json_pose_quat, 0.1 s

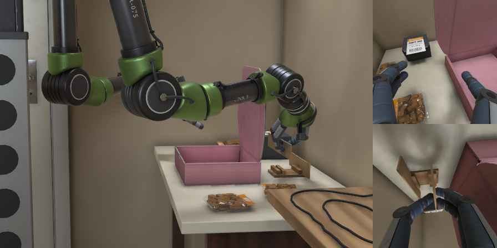R 604 -36 96, 9 64 -76, -98 21 6, 0, tips 0 -9 145, 12 8 146, -12 8 146. L 494 269 128, 78 -38 -50, -51 -85 -15, 107, tips 0 63 146, 12 -61 147, -12 -61 147. Base. Camera -194 -1339 366, 36 92 -14, 93 -37 1
{"right": {"position": [0.604, -0.036, 0.096], "rotation": [0.247, -0.583, 0.737, 0.238], "gripper": 0.000, "thumb": [0.000, -0.009, 0.145], "index": [0.012, 0.008, 0.146], "middle": [-0.012, 0.008, 0.146]}, "left": {"position": [0.494, 0.269, 0.128], "rotation": [0.070, 0.823, -0.267, 0.496], "gripper": 0.107, "thumb": [0.000, 0.063, 0.146], "index": [0.012, -0.061, 0.147], "middle": [-0.012, -0.061, 0.147]}, "base": [0.000, 0.000, 0.000]}

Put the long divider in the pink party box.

{"right": {"position": [0.604, -0.036, 0.116], "thumb": [0.000, -0.003, 0.142], "index": [0.012, 0.003, 0.144], "middle": [-0.012, 0.003, 0.144]}, "left": {"position": [0.493, 0.269, 0.128], "gripper": 0.108, "index": [0.012, -0.062, 0.147], "middle": [-0.012, -0.062, 0.147]}}
